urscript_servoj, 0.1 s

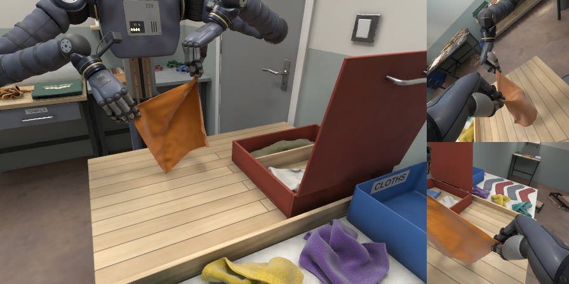R joints 31 51 -42 128 45 -64 62, 462 -114 1039, -5 45 -89, 99 12 1, 0, tips 15 42 125, 21 51 126, 4 48 125, -12 47 122, -28 49 109. L joints 69 43 -60 112 96 -74 -22, 447 73 1135, -1 -3 -100, -6 100 -3, 0, tips 16 -47 123, 23 -54 127, 4 -45 125, -12 -47 121, -28 -49 109. Torso joints 809. Base. Camera 1165 -195 1304, -81 37 -46, 41 91 1
servoj([0.5336, 0.8858, -0.7376, 2.2357, 0.7793, -1.1172, 1.0761]) # right
rq_move(255) # right
set_thumb([0.015, 0.042, 0.125]) # right
set_index([0.021, 0.051, 0.126]) # right
set_middle([0.004, 0.048, 0.125]) # right
set_ring([-0.012, 0.047, 0.122]) # right
set_little([-0.028, 0.049, 0.109]) # right
servoj([1.2007, 0.7514, -1.0497, 1.9594, 1.6767, -1.2901, -0.3846]) # left
rq_move(255) # left
set_thumb([0.016, -0.047, 0.123]) # left
set_index([0.023, -0.054, 0.127]) # left
set_middle([0.004, -0.045, 0.125]) # left
set_ring([-0.012, -0.047, 0.121]) # left
set_little([-0.028, -0.049, 0.109]) # left
set_torso([0.809])
set_base([0.000, 0.000, 0.0000])

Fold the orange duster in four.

servoj([0.6144, 0.8753, -0.7582, 2.2654, 0.7759, -1.2501, 1.0661]) # right
set_thumb([0.020, 0.079, 0.104]) # right
set_index([0.019, 0.029, 0.115]) # right
set_middle([0.005, 0.038, 0.119]) # right
set_ring([-0.012, 0.046, 0.122]) # right
servoj([1.1880, 0.7712, -1.0648, 2.0009, 1.5888, -1.2503, -0.2676]) # left
set_thumb([0.020, -0.078, 0.105]) # left
set_index([0.019, -0.028, 0.115]) # left
set_middle([0.005, -0.037, 0.120]) # left
set_little([-0.028, -0.050, 0.109]) # left
set_base([0.000, 0.000, -0.0003])
